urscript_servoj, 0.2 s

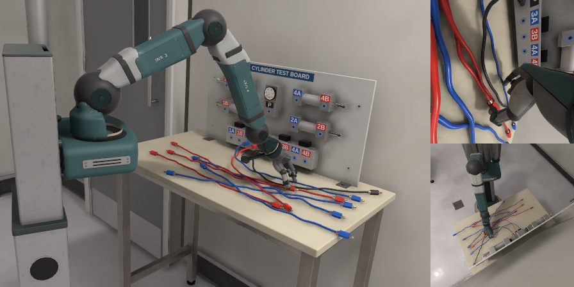R joints 1 54 101 -21 -51, 684 -24 864, 31 -47 -83, 79 61 -6, 40, tips 15 8 117, 16 82 117, 6 44 74. Torso joints 704. Base. Camera -114 -1030 1396, 42 85 -31, 90 -43 5
servoj([0.0117, 0.9405, 1.7673, -0.3684, -0.8932])
rq_move(149)
set_thumb([0.015, 0.008, 0.117])
set_index([0.016, 0.082, 0.117])
set_middle([0.006, 0.044, 0.074])
set_torso([0.704])
set_base([0.000, 0.000, 0.0000])

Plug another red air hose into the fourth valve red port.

servoj([0.0193, 0.8725, 1.8034, -0.3361, -0.8989])
rq_move(161)
set_index([0.017, 0.072, 0.108])
set_middle([0.006, 0.043, 0.073])
set_base([0.000, 0.000, -0.0002])
